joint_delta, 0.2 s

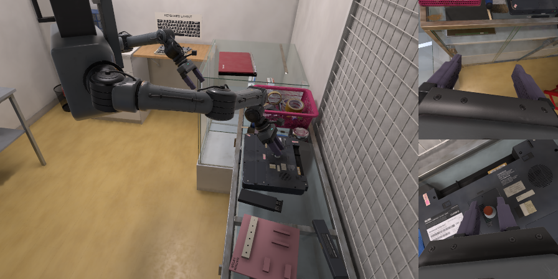R joints 83 29 -104 64 -70 -38 -4, 676 -354 1021, 41 -50 -77, -77 -63 0, 33. L joints 55 58 -51 121 -63 -13 -91, 507 160 1153, 43 -51 -74, -77 -64 0, 94. Torso joints 545. Base. Camera -7 -1024 1758, 36 71 -60, 90 -43 2

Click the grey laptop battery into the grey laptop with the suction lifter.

R500500500500500500500467 B500500500
